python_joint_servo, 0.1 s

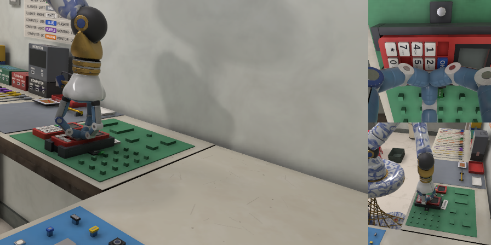R joints -27 43 -67 121 51 53 -36, 400 -168 886, -1 1 -100, 82 -58 -1, 0, tips 0 -8 133, 7 4 133, -7 4 133. Torso joints 519. Base. Camera -83 -678 1122, 86 45 -24, 49 -86 13
arm.servo_j([-0.464, 0.746, -1.169, 2.118, 0.898, 0.926, -0.620])
arm.gripper.move(0.000)
arm.move_thumb(0.000, -0.008, 0.133)
arm.move_index(0.007, 0.004, 0.133)
arm.move_middle(-0.007, 0.004, 0.133)
torso.move(0.519)
base.move(0.000, 0.000, 0.000)

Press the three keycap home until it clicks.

arm.servo_j([-0.454, 0.754, -1.154, 2.119, 0.909, 0.917, -0.627])
arm.move_thumb(0.000, 0.001, 0.127)
arm.move_index(-0.005, -0.003, 0.123)
arm.move_middle(0.006, -0.003, 0.123)
